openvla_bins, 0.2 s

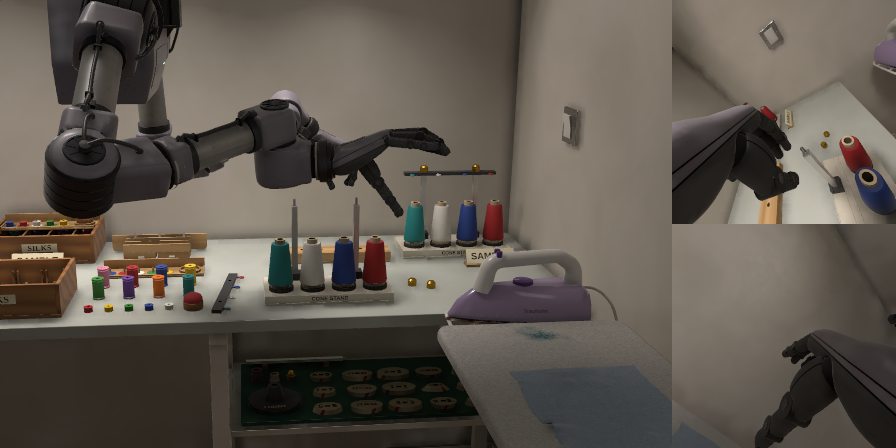R 130 -69 1342, 81 58 5, 58 -81 -11, 96, tips 15 -12 123, 26 105 124, 5 106 125, -16 106 122, -40 102 103. L 11 -100 2043, 13 95 28, -92 22 -32, 29, tips 15 -24 124, 23 -70 125, 5 -67 125, -11 -41 61, -27 -38 56. Base. Camera 704, 1 -96 -26

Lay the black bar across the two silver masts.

128 128 128 128 128 128 255 128 128 128 128 128 128 128 128 128 128 128 128 128 128 128 91 123 128 128 140 135 121 128 131 127 128 126 128 128 125 128 128 130 131 128 128 129 128 128 128
